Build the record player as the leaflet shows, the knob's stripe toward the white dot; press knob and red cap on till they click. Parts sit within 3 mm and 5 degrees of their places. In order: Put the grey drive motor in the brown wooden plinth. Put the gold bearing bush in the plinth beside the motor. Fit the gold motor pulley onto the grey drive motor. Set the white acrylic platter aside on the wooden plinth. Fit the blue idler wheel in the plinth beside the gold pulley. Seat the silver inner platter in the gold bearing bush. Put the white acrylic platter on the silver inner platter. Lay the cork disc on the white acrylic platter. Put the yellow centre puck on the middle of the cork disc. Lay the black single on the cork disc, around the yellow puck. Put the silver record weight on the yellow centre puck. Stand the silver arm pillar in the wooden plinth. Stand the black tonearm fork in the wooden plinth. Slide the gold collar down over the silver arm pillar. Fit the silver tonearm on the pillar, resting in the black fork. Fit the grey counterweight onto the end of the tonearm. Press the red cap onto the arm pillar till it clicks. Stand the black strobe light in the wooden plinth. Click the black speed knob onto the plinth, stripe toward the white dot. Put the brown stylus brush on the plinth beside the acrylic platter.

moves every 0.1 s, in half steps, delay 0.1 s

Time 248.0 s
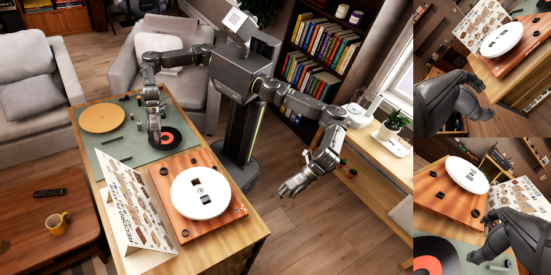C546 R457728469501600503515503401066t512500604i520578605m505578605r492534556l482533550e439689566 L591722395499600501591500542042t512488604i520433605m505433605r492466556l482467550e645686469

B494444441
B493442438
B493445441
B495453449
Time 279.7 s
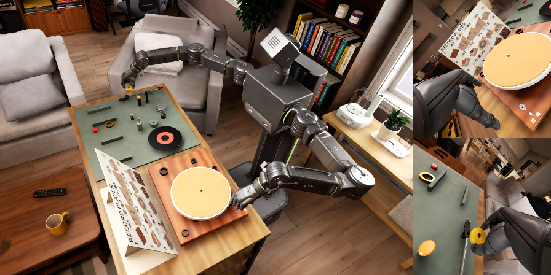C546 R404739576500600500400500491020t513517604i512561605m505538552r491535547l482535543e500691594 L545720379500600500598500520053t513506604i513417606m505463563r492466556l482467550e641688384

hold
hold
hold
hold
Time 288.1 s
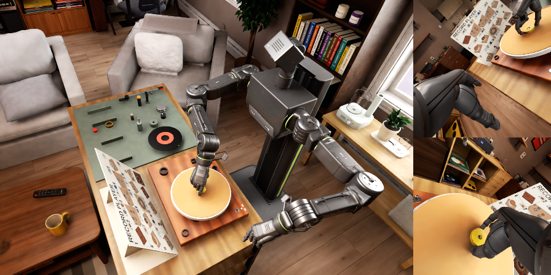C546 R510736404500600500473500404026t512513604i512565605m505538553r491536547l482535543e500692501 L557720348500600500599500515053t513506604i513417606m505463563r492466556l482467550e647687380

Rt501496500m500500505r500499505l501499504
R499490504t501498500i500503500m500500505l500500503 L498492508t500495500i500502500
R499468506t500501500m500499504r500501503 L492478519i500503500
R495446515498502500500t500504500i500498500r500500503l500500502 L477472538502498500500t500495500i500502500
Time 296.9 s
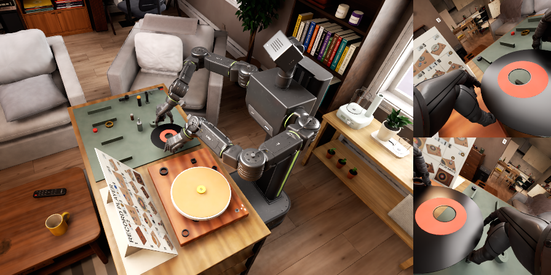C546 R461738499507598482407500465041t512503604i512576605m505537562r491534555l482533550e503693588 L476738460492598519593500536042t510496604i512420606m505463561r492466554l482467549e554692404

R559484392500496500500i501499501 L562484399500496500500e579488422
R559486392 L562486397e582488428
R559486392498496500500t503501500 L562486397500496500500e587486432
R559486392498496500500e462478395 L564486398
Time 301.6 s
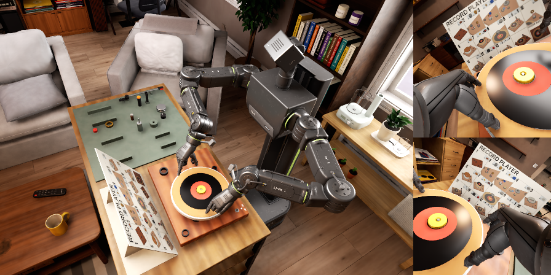C546 R494727424512598485421500439054t513494604i512584605m505537562r492534556l482533550e492682520 L525736386488598516579500561053t513506605i513416605m505463562r492467555l482467550e622689374

hold
hold
R501500504 L499498504
R501500506 L499498506
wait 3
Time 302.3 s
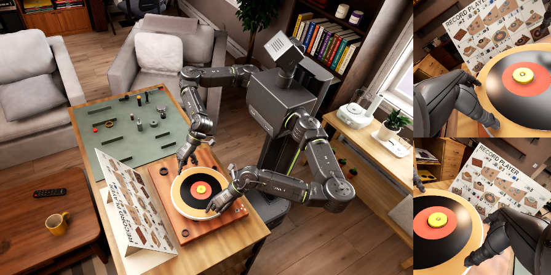C546 R495728424512598485421500439054t513494604i512584605m505537562r492534556l482533550e492682520 L524736386488598516579499561053t513506605i513416605m505463562r492467555l482467550e622689374

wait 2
Rt500499500i502502500m499500508
Rt500497499i505503499m499508525
Rt500496499i506504499m499531539
Ri505504499m501549532
Rm501539516
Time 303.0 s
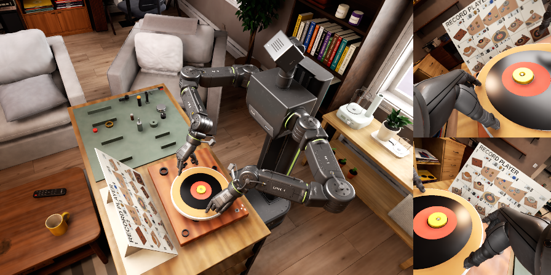C546 R495728424512598485421500439061t513492604i517585606m504545590r492534556l482533550e492682520 L524736386488598516579500561053t513506605i513416605m505463562r492467555l482467550e622689374

Rm501523502
Rm500510500
hold
R498492508t500504501i500495501m500495500 L501488504
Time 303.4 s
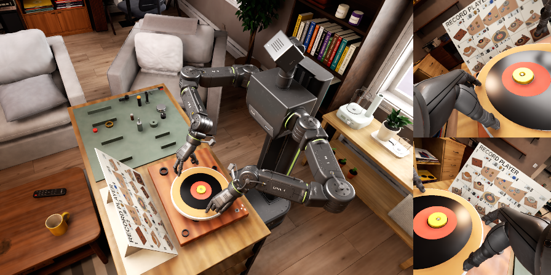C546 R495728424512598485421500439081t513490603i520588605m505586605r492534556l482533550e492682520 L524736386488598516579500561053t513506605i513416605m505463562r492467555l482467550e622689374

R496478520i500495501m500496500 L501468504
R486472542500496500500t500507501i500496500m500496500 L501452504496506499500
R477484573502490502500t500506500i500500499m500495500e484490570 L501450504492518498500
R467500601503484505500i501502499e482498598 L499454504487532495500
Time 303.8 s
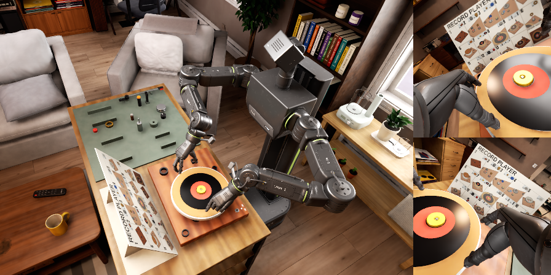C546 R494726425512598485421500439077t513493604i519581607m505584605r492534556l482533550e491681523 L524733386488598516579500561053t513506605i513416605m505463562r492467555l482467550e622688374

R460514620503482505500i501503498e484502624 L499454504485540495500
R456520632503482505500i501504498 L499452504483544494500
R455522635503480503500i500504498 L499450506483544494500
R457522636505480503500t500502501i500508498 L499452506483544492500
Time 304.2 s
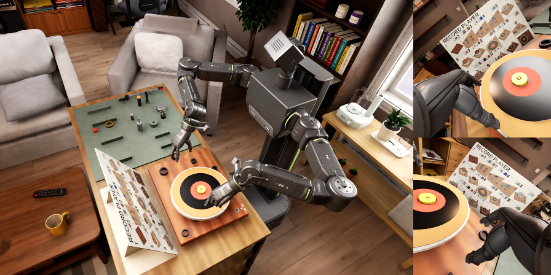C546 R488726443510599487427499432068t513499604i520579607m505580605r492534556l482533550e488681541 L524725386493599510590501545053t513506605i513416605m505463562r492467555l482467550e622686374

R457524638505480503500r500500499l500500499 L499460504483544492500
R455524637505482505500t499500500i500502499r500499500l500499500e530516630 L501478504485538495500
R455524637505482505500t500499500e539512626 L502500502491526496500
R455524635505482505500i500497500e547510619 L502512502494514499500
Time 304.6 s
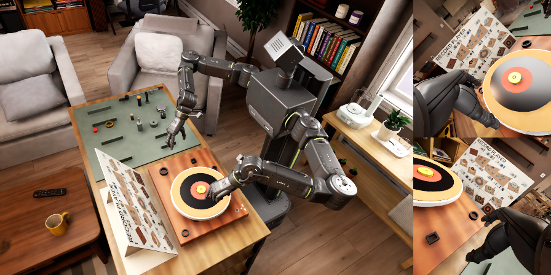C546 R480730465509599490434498425070t513500605i520585606m505580605r492534555l482533550e491684564 L524718387499600502598501521053t513506605i513416605m505463562r492467555l482467550e621685374

R457524636503480505500i500497500 L502514502e500498500
R455522635503482505500t500501500i500502500
R455522635503482505500r500501499l500501499
R455522635505482503500
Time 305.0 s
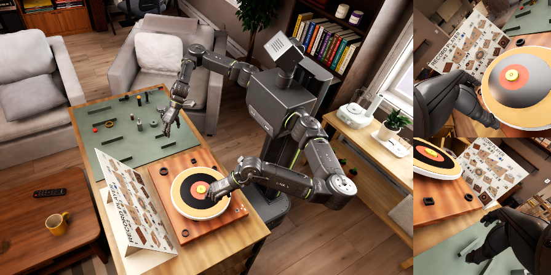C546 R473734487507599492443498418069t513499605i520582606m505580605r492533556l482532550e499686583 L524720387499600500599501515053t513506605i513416605m505463562r492467555l482467550e621684374

R455524633505480503500
R457522634505480505500r500500499
R455522633505482505500
R455522633505482505500
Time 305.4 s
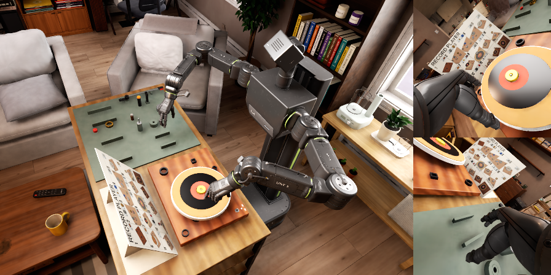C546 R465738509506600495452498412069t513500605i520584606m505580605r492534554l482533549e510688597 L524720387499600500599501515053t513506605i513416605m505463562r492467555l482467550e621684374

R455522633505482505500
R457524636503480505500
R457522636503480505500
R458522630503482505500
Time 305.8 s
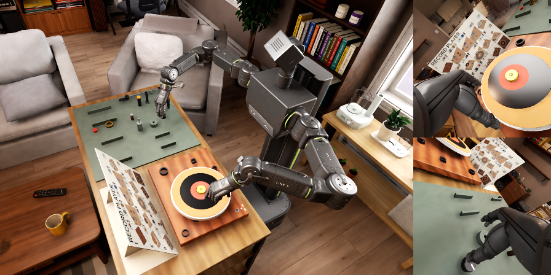C546 R458742531503600498461499408069t513500605i520584606m505580605r492534554l482533549e517690604 L524720387499600500599501515053t513506605i513416605m505463562r492467555l482467550e621684374

R461522618505482505500
R468528595505486505500
R479540565503490505500
R490540537
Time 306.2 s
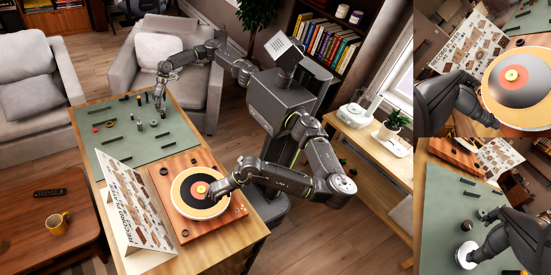C546 R451746550501600499470499404069t513500605i520584606m505580605r492534554l482533549e520690606 L524720387499600500599501515053t513506605i513416605m505463562r492467555l482467550e621684374

R496528518
R501512506
hold
hold
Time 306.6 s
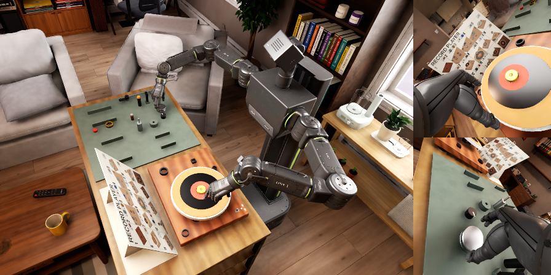C546 R449751555500600500473500404069t513500605i520584606m505580605r492534554l482533549e520691605 L524720387500600500599500515053t513506605i513416605m505463562r492467555l482467550e621684374

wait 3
R503498497 L503500497
hold
R503498497
hold
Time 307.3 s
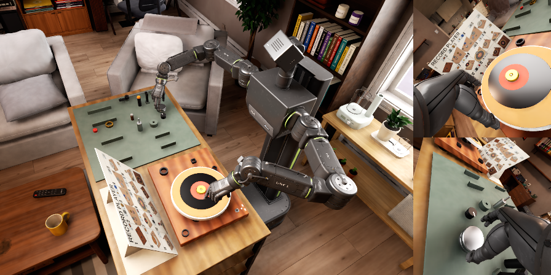C546 R449751555500600500472500404069t513500605i520584606m505580605r492534554l482533549e520691605 L524720387500600500599501515053t513506605i513416605m505463562r492467555l482467550e621684374

hold
hold
R502514500t500503500i500498500m500498500
R502528498t500513501i500493501m500493500r500500499l500500499
R502538498500500498500t501525499i500487502m500487499r500500498l500500498
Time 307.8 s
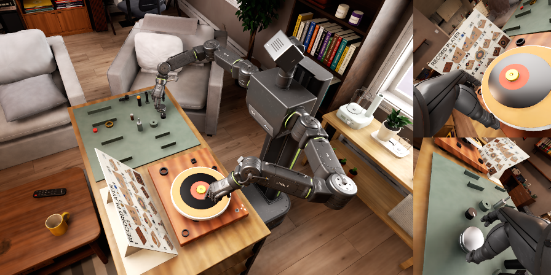C546 R449751555500600500472500404069t513500605i520584606m505579605r492534554l482533549e520691605 L524720387500600500599501515053t513506605i513416605m505463562r492467555l482467550e621684374

R502538498t500495499i500499499m500503500r500500502l500500501
R502528500t500488499r500500502
Rt500500499i500507499m500496500
Rt501520498i500497501m500486498r500500499l501500499
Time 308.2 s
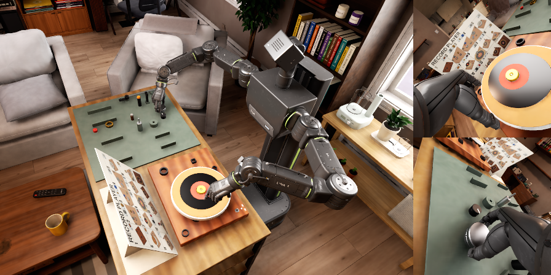C546 R449758555501600500473500404062t513504605i520578606m505578606r492534555l482533549e518692604 L524720387499600500599501515053t513506605i513416605m505463562r492467555l482467550e621684374

Rt502534494i499488502m500481497r500500497l501500498
Rt499496500i500498499m500502500r500500501l500500501
Rt499499500m500499500
Rt500514498i500501500m500492499r500500501l500500501
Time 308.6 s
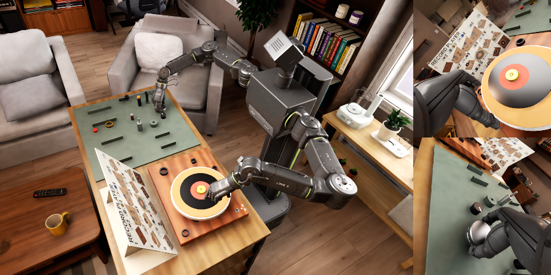C546 R449759555501600500472500404050t514512605i519575607m505573605r492534553l482533548e518692604 L524720387500600500599500515053t513506605i513416605m505463562r492467555l482467550e621684374

Rt502528494i500493501m500485498r500500497l500500498
Rt503534490i499487501m500482496r500500497l501500498
Rt502532491m500480496l501500498
Rt502532490i499488500m500479495r500500498l501501498
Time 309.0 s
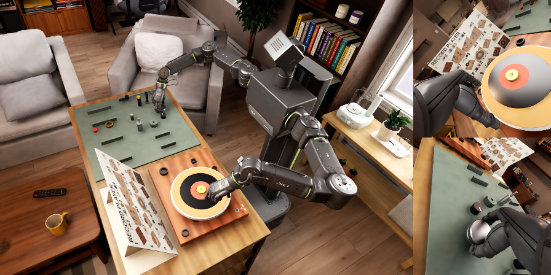C546 R449759555501600500472500404050t514513604i520576607m505574605r492534553l482533549e518692604 L524720387500600500599501515053t513506605i513416605m505463562r492467555l482467550e621684374

Rr500500498
Rt501532490r500500498l500500498
hold
Rr500500498l500500498
hold
R502486498 L505490495
R505464497r500501498l500501498 L512472484
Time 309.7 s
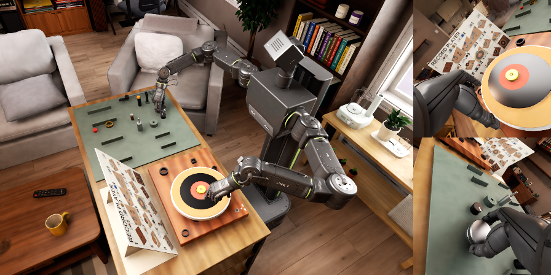C546 R449759555501600500472500404049t514514605i520576606m504574605r492534549l482534544e518692604 L524720387500600500599500515053t513506605i513416605m505463562r492467555l482467550e621684374

R511442480 L526464459
R521428453 L543470426500502500500
R533432426 L558484396
R542446403r499501500 L568494380
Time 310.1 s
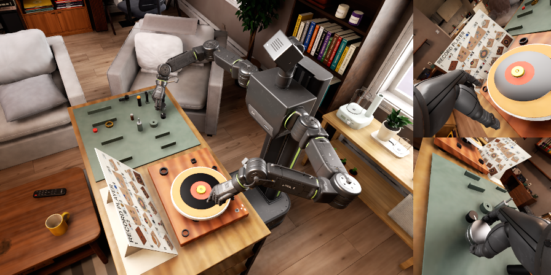C546 R451751551501600500472500404049t513514605i520576606m504574605r492535547l482535543e519691605 L528716379500600500599500515053t513506605i513416605m505463562r492467555l482467550e624684374

R547464392 L569496374
R548474386 L572496373
R549478384e468494476 L571498377e525506508
R549480384e463494471 L568500380e521502507
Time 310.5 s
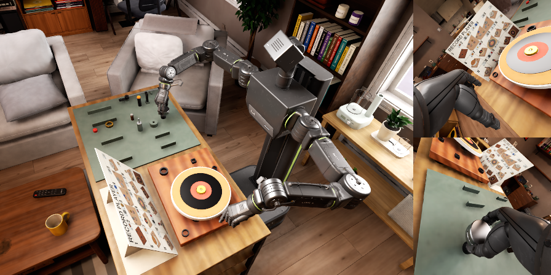C546 R458745533501600501472501404049t513514605i520576606m504574605r491535547l482535543e518690604 L539715359500600500599500514053t513506605i513416605m505463562r492467555l482467550e633686376

R549480384e458492466 L557512400500500498500
R549480384e454494459 L540528431
R549480384e449492452 L522534464
R549480384e449492443 L511524486
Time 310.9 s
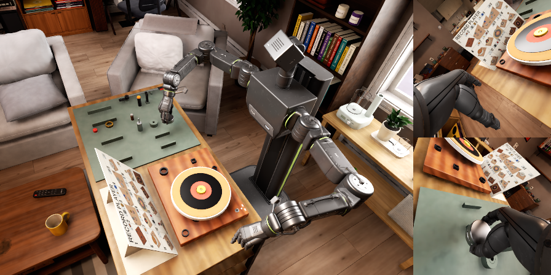C546 R465742514501600501472501404049t513514605i520576606m504574605r491535547l482535543e512689599 L547718344500600501599500514053t513506605i513416605m505463562r492467555l482467550e636686377

R551482384e445490434
R550480386e446486430
R550480386
R550480386
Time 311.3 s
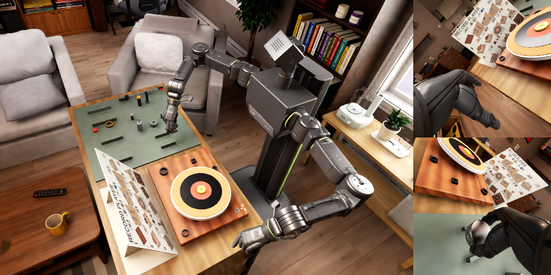C546 R473739495501600501472501404049t513514605i520576606m504574605r491535547l482535543e503688589 L548720343501600500599499514053t513506605i513416605m505463562r492467555l482467550e637687377

R549480384
R549480384
R548480386
R550480386t500531490m501479495r500501499e463484391
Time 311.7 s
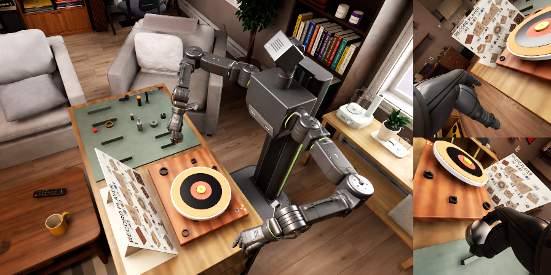C546 R481737476501600501472501404049t513514605i520576606m504574605r491535547l482535543e495686575 L548720342501600500599499514053t513506605i513416605m505463562r492467555l482467550e637687377

R550480386e470482389
R550480386e477482386
R548480386e483486383
R548480386e491488379 L502498502
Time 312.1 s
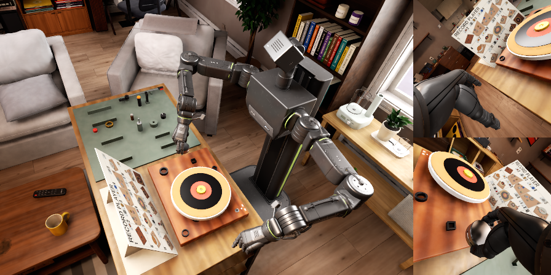C546 R489734457501600501473501404049t512513604i520575607m505574605r491536547l482535543e489683557 L548720342501600500599499514053t513506605i513416605m505463562r492467555l482467550e637687377

R548480386e498488381
R548480386
R548480388t503532490
R548480388
